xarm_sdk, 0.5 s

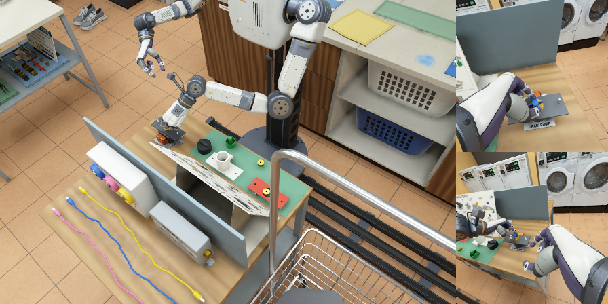R 433 -270 187, 0 74 -67, 100 0 0, 21, tips 15 22 124, 15 72 125, 6 43 75, -10 40 67, -21 39 60. L 566 -107 83, 10 -47 -88, -98 -18 -2, 10, tips 16 -26 124, 16 -57 126, 7 -45 62, -10 -43 55, -23 -42 50. Base. Camera 1074 786 1146, -41 -45 -79, -65 75 -8
right.set_servo_cartesian([432.9, -270.1, 187.2, 179.6, -48.0, 90.2])
right.set_gripper_position(188)
right.move_thumb(15.1, 21.6, 124.0)
right.move_index(15.4, 72.4, 124.9)
right.move_middle(6.2, 43.4, 74.5)
right.move_ring(-9.8, 40.2, 66.6)
right.move_little(-21.5, 39.1, 59.9)
left.set_servo_cartesian([565.9, -107.5, 82.8, -178.8, -28.9, -80.4])
left.set_gripper_position(90)
left.move_thumb(15.8, -26.0, 124.2)
left.move_index(16.3, -56.9, 125.6)
left.move_middle(6.7, -45.4, 62.2)
left.move_ring(-9.8, -43.4, 55.5)
left.move_little(-23.2, -42.3, 50.3)
base.move(0.0, 0.0, 0.0)

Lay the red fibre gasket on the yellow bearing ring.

right.set_servo_cartesian([432.8, -269.9, 187.3, 179.6, -47.9, 90.2])
right.set_gripper_position(192)
right.move_thumb(15.2, 21.3, 124.0)
right.move_index(15.2, 72.6, 124.9)
right.move_middle(6.1, 43.6, 74.0)
right.move_ring(-9.9, 40.4, 66.1)
right.move_little(-21.3, 39.1, 60.0)
left.set_servo_cartesian([563.6, -83.1, 118.6, -178.7, -18.2, -84.0])
left.set_gripper_position(201)
left.move_thumb(15.1, -20.4, 124.2)
left.move_index(14.9, -73.0, 124.9)
left.move_middle(5.7, -43.3, 73.9)
left.move_ring(-9.8, -40.3, 64.6)
left.move_little(-21.3, -40.1, 56.6)
